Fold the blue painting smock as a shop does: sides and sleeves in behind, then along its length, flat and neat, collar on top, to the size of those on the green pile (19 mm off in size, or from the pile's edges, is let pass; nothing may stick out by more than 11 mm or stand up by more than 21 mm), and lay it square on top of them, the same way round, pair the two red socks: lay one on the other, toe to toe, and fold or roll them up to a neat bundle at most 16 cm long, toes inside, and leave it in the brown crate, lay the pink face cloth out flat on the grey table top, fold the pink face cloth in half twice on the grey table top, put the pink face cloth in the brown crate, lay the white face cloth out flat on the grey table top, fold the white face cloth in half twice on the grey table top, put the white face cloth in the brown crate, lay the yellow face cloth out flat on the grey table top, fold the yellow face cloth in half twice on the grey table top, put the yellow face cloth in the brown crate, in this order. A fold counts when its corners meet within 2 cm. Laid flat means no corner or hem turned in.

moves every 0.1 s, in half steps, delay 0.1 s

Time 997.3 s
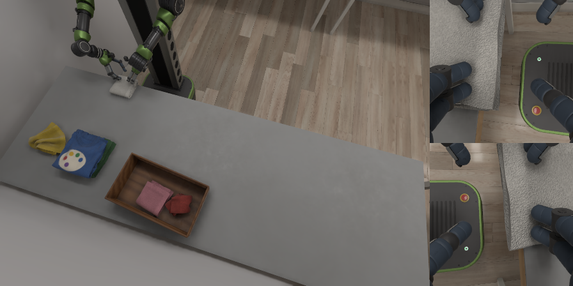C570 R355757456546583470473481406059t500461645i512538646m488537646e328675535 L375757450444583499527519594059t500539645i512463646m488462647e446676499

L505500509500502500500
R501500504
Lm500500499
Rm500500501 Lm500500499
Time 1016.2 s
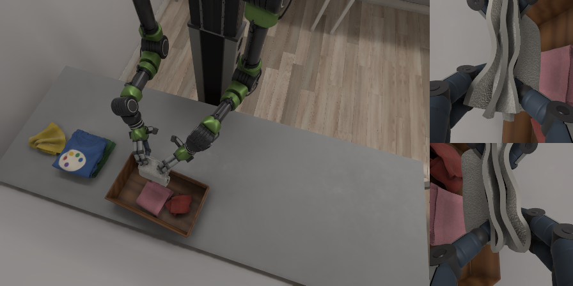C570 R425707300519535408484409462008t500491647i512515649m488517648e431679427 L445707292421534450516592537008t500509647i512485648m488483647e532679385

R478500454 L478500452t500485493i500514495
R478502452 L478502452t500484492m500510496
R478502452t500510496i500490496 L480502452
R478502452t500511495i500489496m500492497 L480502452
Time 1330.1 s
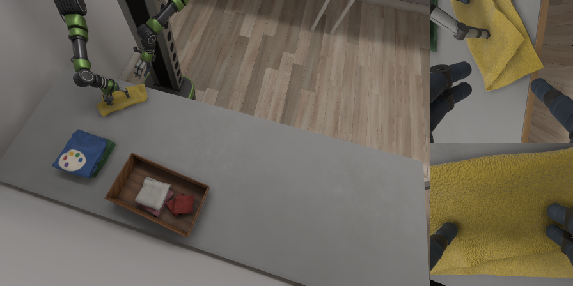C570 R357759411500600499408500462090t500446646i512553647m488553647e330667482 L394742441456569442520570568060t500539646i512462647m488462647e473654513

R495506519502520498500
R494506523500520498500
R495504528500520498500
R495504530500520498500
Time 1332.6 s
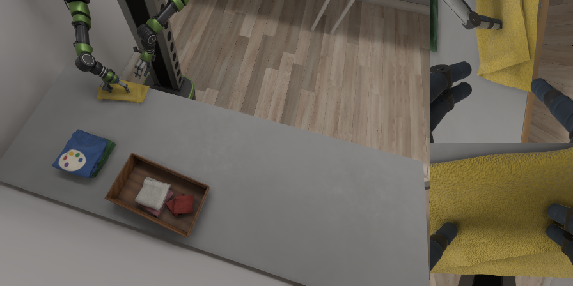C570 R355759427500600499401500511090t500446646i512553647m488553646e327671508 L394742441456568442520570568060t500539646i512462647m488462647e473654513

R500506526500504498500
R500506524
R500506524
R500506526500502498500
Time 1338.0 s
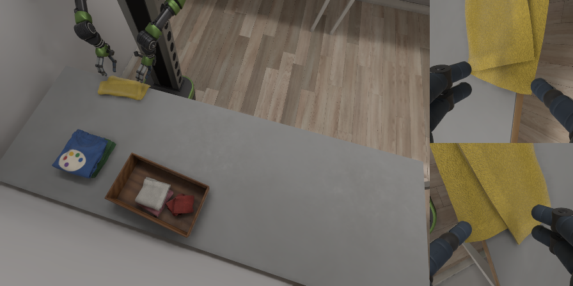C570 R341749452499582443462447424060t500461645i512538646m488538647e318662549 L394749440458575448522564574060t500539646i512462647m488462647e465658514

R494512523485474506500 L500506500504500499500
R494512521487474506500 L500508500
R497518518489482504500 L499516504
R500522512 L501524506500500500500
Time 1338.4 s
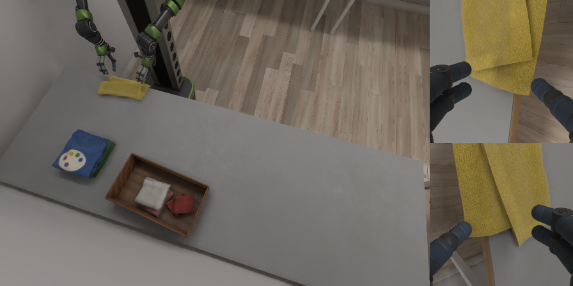C570 R340751456507577436476439424060t500461645i512538646m488538647e319659554 L394750440458576450522562575060t500539646i512462647m488462647e463658513

R502526511496498501500 L503528509498500502500
R503528509 L503528509
R503528509 L503528509
R503528509498500500500 L503528509498500500500
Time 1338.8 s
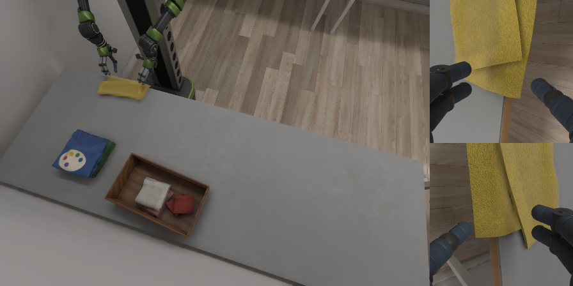C570 R340755458508575434478437426060t500461645i512538646m488538647e318659554 L394755442458575449522563575060t500539646i512462647m488462647e464659512

R503528509 L503528509496500501500
R503528509496500501500 L503526509496500501500
R501522504489500504500 L503522505489500502500
R500516502483500507500 L502516500483500505500
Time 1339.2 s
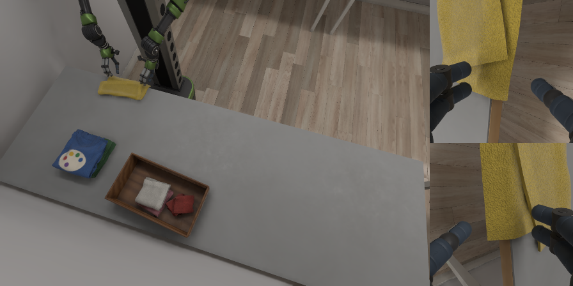C570 R341760459507574433478435427060t500461645i512538646m488538647e316659553 L395760443457574447521565573060t500539646i512462647m488462647e465659510

R500512500476500508500 L500514500477500506500
R500510498474500508500 L500510498474500508500
R500512498475500506500 L500510498474500508500
R498510498477500506500 L500510498476500508500
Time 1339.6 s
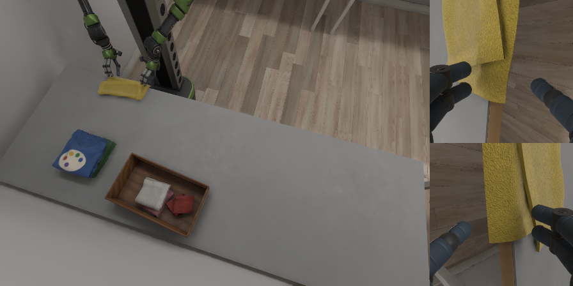C570 R341763459504564423482425437060t500461645i512538646m488538647e308659551 L395762443455564438519575563060t500539646i512462647m488462647e470659505

R500506498 L498506500
R500502498491500503500
R500500500
hold
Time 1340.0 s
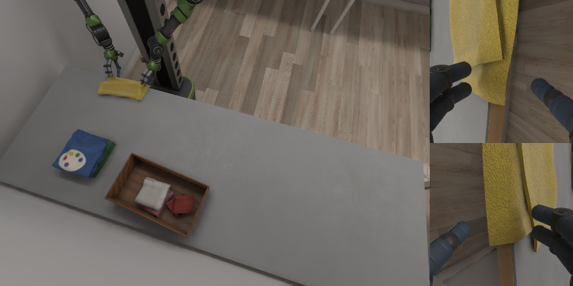C570 R340764458503557418483419444060t500461645i512538646m488538647e301659547 L394763442453557432517581557060t500539646i512462647m488462647e474659498

hold
hold
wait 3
L500500498
hold
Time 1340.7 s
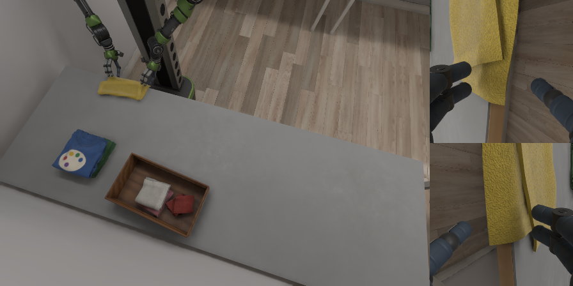C570 R340763459503556417483419444060t500461645i512538646m488538647e301659547 L394763442453557432517581557060t500539646i512462647m488462647e474659498

hold
hold
R500502500496500501500 L502502498494500501500
R498504498491500503500 L503504496489500502500
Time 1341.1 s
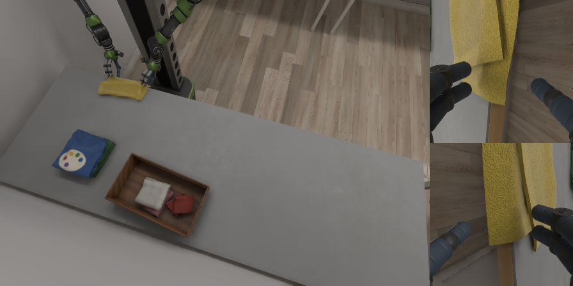C570 R340763459503556417483419444060t500461645i512538646m488538647e301659547 L394763442453557432517581557060t500539646i512462647m488462647e474659499

R498506498487500504500 L503504496487500504500
R498506498485500504500 L501504496487500506500
R498504498485500504500 L501504496485500506500
R498504498487500504500 L501504494485500506500
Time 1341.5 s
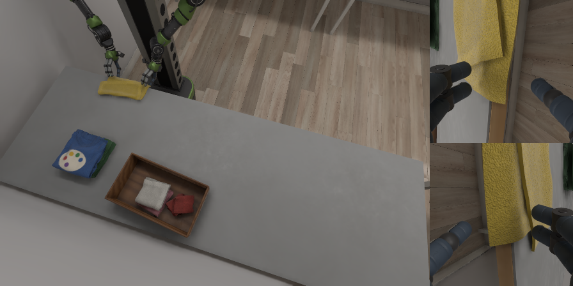C570 R340764458501550413485414451060t500461645i512538646m488538647e295660541 L395764441452550428515585550060t500539646i512462647m488462647e476659492

R497502495487500504500 L499504494487500504500
R497502493487500504500 L499502492489500504500
R497500491489500504500 L497500491489500502500
R499500492489500504500 L499500492489500502500
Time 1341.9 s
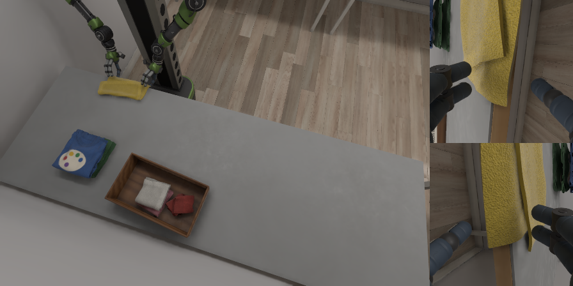C570 R340765457500543410487411457060t500461645i512538646m488538647e293660537 L395764440451544425513589543060t500539646i512462647m488462647e476660487

R497500491489500504500 L497500491489500504500
R497502493489500502500 L497502491489500504500
hold
hold
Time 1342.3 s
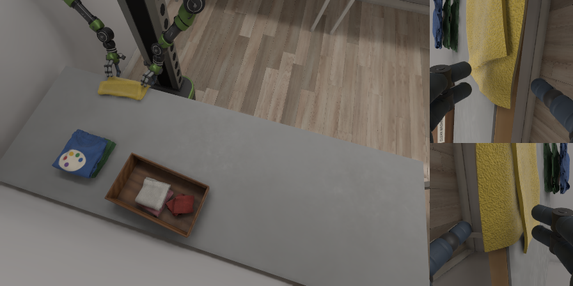C570 R339765456500537407489408463060t500461645i512538646m488538647e293661533 L394764439450538422511592537060t500539646i512462647m488462647e475661484

hold
hold
R500498500t500505500i500495500m500495500 Lt500495500i500505500m500505500
R502496500 L500498500
Rt500505500i500495500m500495500 L500496502t500495500i500505500m500505500
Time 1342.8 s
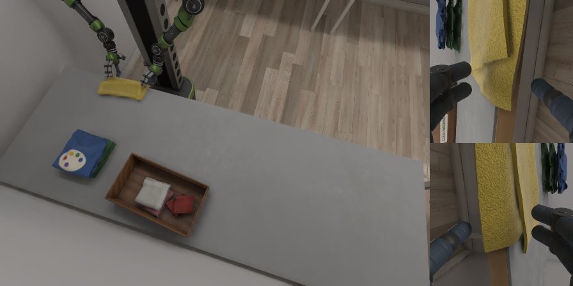C570 R339765455500536407489407464059t500462645i512537646m488538647e293661532 L394765438450536421510593536059t500538646i512463647m488463647e474661484

Rt500505500i500495500m500495500 Lt500495500i500505500m500505500
R500498502t500505500i500495500m500495500 L502496502t500495500i500505500m500505500
R500496502t500505500i500495500m500495500 Lt500495500i500505500m500505500
Rt500505500i500495500m500495500 Lt500495500i500506500m500505500
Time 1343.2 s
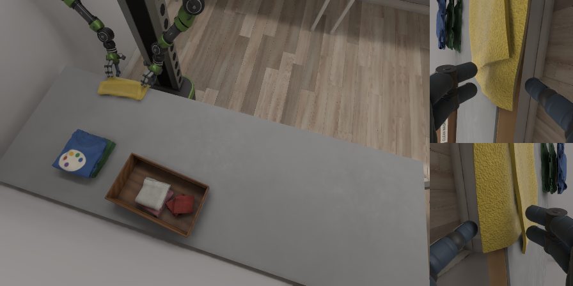C570 R339764455500536407489407464046t500468645i512531647m488532647e292661532 L394764439450536421510593536046t500532646i512469647m488469647e475661483

R500496502t500505500i500495500m500495500 L500498500t500495500i500506500m500505500
Rt500505500i500495500m500495500 L500496502t500494500i500506500m500505500
R500498502t500505500i500495500m500495500 Lt500495500i500506500m500505500
R500498502t500505500i500495500m500495500 Lt500495500i500506500m500505500
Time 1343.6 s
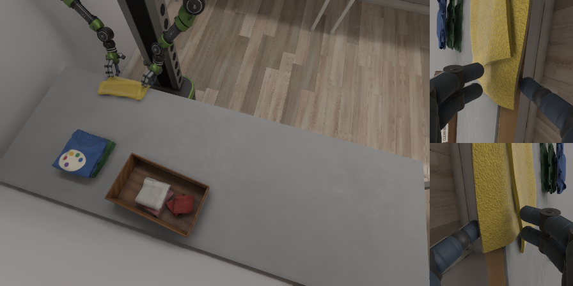C570 R339764456500536407489407464035t500474645i512526647m488526647e291661532 L394764439450536421510593536034t500526646i512475647m488474647e475661483

R502496502t500505500i500495500m500495500 L500498500t500495500i500506500m500505500
Rt500505500i500495500m500495500 L500496502t500495500i500506500m500505500
Rt500505500i500495500m500495500 Lt500495500i500506500m500505500
R500498502t500505500i500495500m500495500 L500496502t500495500i500506500m500505500
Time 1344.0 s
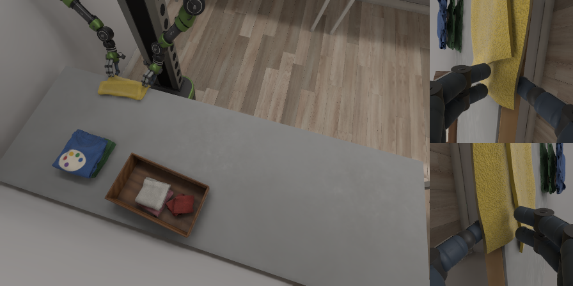C570 R339763456500536407489407464022t500480645i512519647m488520647e290661531 L394763439450536421510593536021t500519646i512483647m488481647e476661481

R500496502t500505500i500495500m500495500 Lt500495500i500506500m500505500
Rt500505500i500495500m500495500 L502496500t500495500i500506500m500505500
R502496502t500505500i500495500m500495500 Lt500495500i500506500m500505500
Rt500505500i500495500m500495500 L502498502t500495500i500506500m500505500
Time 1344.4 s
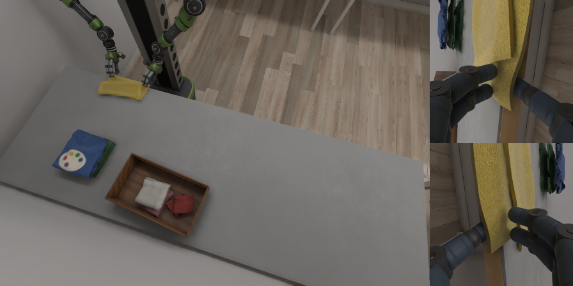C570 R339763456500536407489407464012t500485645i512515647m488515647e290661531 L394763439450536421510593536010t500514646i512488647m488486647e476660481

Rt500505500i500495500m500495500 L500498502t500494500i500506500m500505500
R500498500t500505500i500495500m500495500 L500498502t500494500i500506500m500506500
R500496502t500505500i500495500m500495500 L500496502t500494499i500507499m500506499
Rt500505500i500495500m500494500 Lt500497499m500507499
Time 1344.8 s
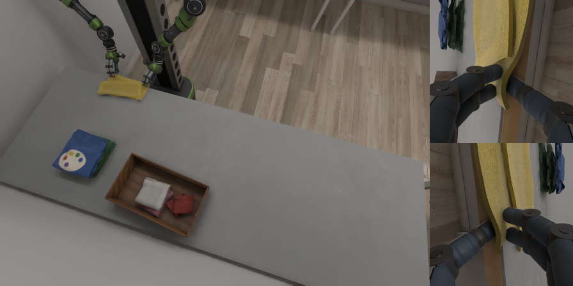C570 R340762457500536407489407464001t500491645i512509647m488510647e289661530 L394762439450536421510593536002t500510647i512493648m488489648e476660480

R502496502t500505500i500494500m500494500 Lm500508498
Rt500507499i500493499m500493499 L502498500t500495498i500505498m500504498
R502496502t500503499i500494499m500495499 L502496502t500490496i500508497m500506497
Rt500509496i500492497m500492497 Lt500486494i500510495m500509496
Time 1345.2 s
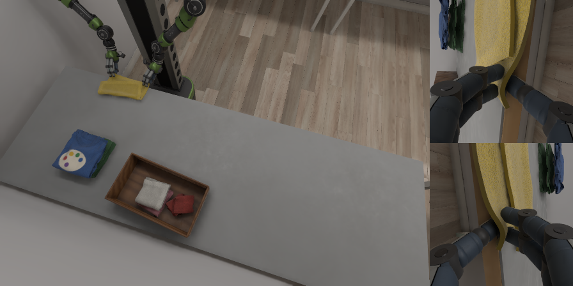C570 R340762457500536407489407464000t500492647i512508648m488507648e288660529 L394762439450536421510593536001t500511647i512495648m488491648e477660480

Rt500513494i500489495m500489495 Lt500484493i500512494m500511495
R500498500t500516492i500487494m500487494
hold
hold
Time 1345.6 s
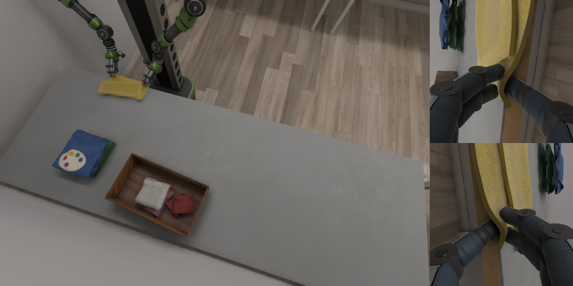C570 R340761457500536407489407464000t500493647i512507648m488506648e288660529 L394761440450536421510593536000t500510647i512495648m488491647e477660479

Rt500515493
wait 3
R500496500502500500500 L500496500502500498500
R500492500504500499500 L500492500505500497500
R498490500506500499500 L500488500507500497500
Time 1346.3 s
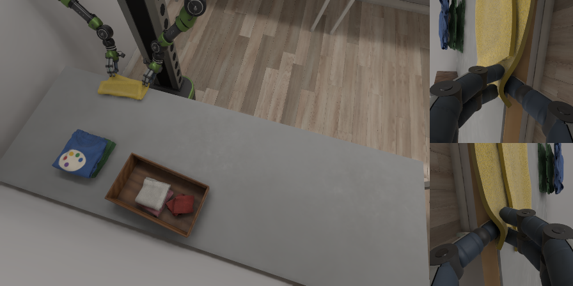C570 R340761457500537407489408463000t500493647i512507648m488506648e288660531 L394761440450538422511592537000t500510647i512495648m488491647e478660481

R498488500509500497500 L500488500509500497500
R500488500509500497500 L500488500508500499500
R500488498509500497500 L500488498508500499500
R500488498509500497500 L500488498509500497500
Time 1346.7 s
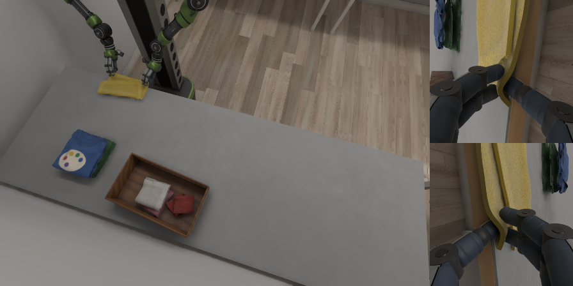C570 R340759457500541409488410459000t500493647i512507648m488506648e289659537 L394759440451542424512590541000t500509646i512495648m488492647e479659486

R498488498507500497500 L498488498509500497500
R498486498507500497500 L500486498507500497500
R499482496509500497500 L498482498507500497500
R499480496509500497500 L498480498509500497500
